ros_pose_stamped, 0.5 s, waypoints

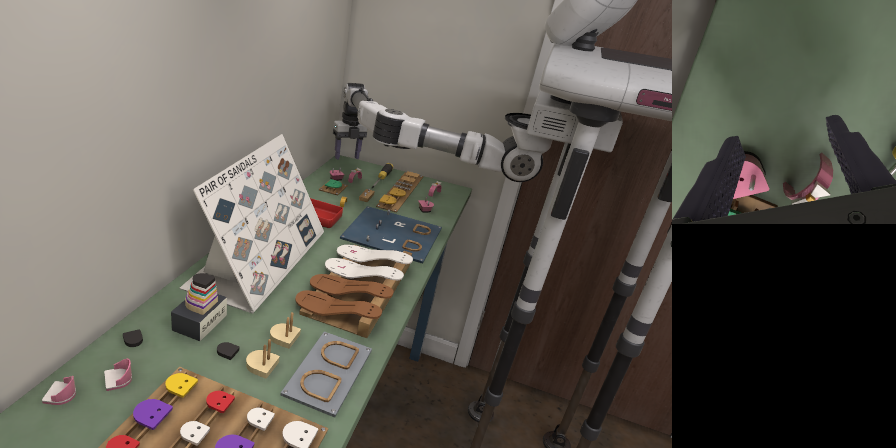R 818 -237 64, -1 1 -100, -74 -68 0, 64. Base. Camera 204 1492 761, 30 -83 -47, -91 -39 11
pose: {position: {x: 0.8175, y: -0.2367, z: 0.0644}, orientation: {x: -0.916, y: 0.402, z: 0.007, w: 0.003}}
gripper: {position: 0.0644}
base: {forward: 0.0000, left: 0.0000, turn_left: 0.000}

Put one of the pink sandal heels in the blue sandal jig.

pose: {position: {x: 0.8134, y: -0.1601, z: 0.0660}, orientation: {x: -0.926, y: 0.377, z: 0.009, w: 0.006}}
base: {forward: -0.0001, left: 0.0001, turn_left: 0.000}
